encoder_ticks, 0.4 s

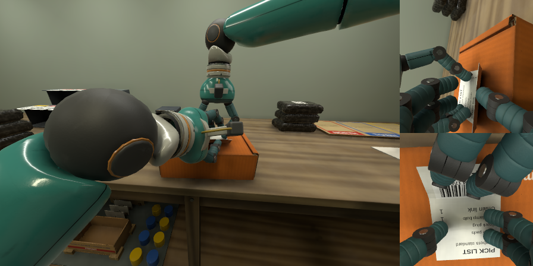R joints 96 32 -79 64 97 -86 -35, 548 -61 911, -9 3 -100, 8 100 2, 36, tips 0 -28 144, 12 26 146, -12 25 146. L joints 28 10 -35 120 -1 -60 34, 485 -55 932, 79 -51 -35, -43 -3 -90, 18, tips 0 19 146, 12 -17 147, -12 -17 147. Torso joints 470. Base. Head -2 23. Camera 197 -4 1057, 92 -4 -38, -4 -100 0
3143,2417,1154,2773,3152,1070,1648,36,0,-28,144,12,26,146,-12,25,146,2371,2158,1650,3413,2032,1370,2440,18,0,19,146,12,-17,147,-12,-17,147,470,0,0,2048,2021,2304

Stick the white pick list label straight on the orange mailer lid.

3131,2414,1149,2769,3147,1083,1643,38,0,-28,146,12,27,147,-12,28,147,2358,2156,1642,3437,2017,1361,2439,16,0,16,146,12,-16,147,-12,-17,147,468,0,0,2048,2021,2304
